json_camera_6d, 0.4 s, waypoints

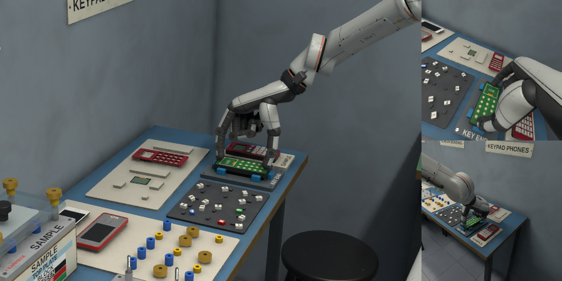R 77 37 1630, -16 98 13, -93 -19 32, 62, tips 22 10 177, 22 123 179, 9 63 90, -15 60 80, -31 59 73. Base. Camera 705, 5 -92 -38
{"arm": {"position": [0.077, 0.037, 1.630], "rotation": [-0.339, 0.073, -0.938, -0.928, -0.191, 0.321], "gripper": 0.062, "thumb": [0.022, 0.010, 0.177], "index": [0.022, 0.123, 0.179], "middle": [0.009, 0.063, 0.090], "ring": [-0.015, 0.060, 0.080], "little": [-0.031, 0.059, 0.073]}, "base": [0.000, 0.000, 0.000]}

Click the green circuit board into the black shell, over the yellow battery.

{"arm": {"position": [0.076, 0.037, 1.630], "rotation": [-0.339, 0.073, -0.938, -0.928, -0.190, 0.320], "gripper": 0.076, "thumb": [0.022, 0.001, 0.176], "index": [0.022, 0.132, 0.178], "middle": [0.009, 0.063, 0.090], "ring": [-0.014, 0.060, 0.080], "little": [-0.031, 0.059, 0.072]}, "base": [0.000, 0.000, 0.000]}
